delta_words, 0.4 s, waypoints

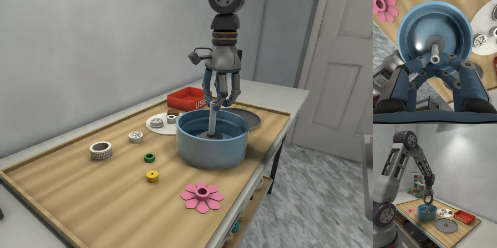R 92 210 561, 1 100 0, -44 0 90, 10, tips 18 -12 147, 18 14 146, -18 4 143, -18 -6 143. Base. Camera 362, 1 44 90, 100 -1 0

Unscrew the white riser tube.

R left 1 away 2 ccw 8 close 10t500525487i500465480m500474483r500526484 B500500500
